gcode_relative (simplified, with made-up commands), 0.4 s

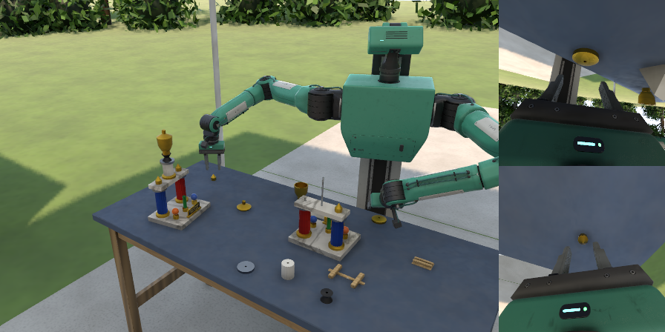R 129 -719 65, 0 0 -100, 25 -97 0, 44. L 289 20 62, -72 -19 -67, 25 -97 0, 72. Base. Camera 1739 16 869, -86 -30 -42, -32 95 -3

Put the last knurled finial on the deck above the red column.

T1 G91 G1 X0.0 Y-0.4 Z-5.5
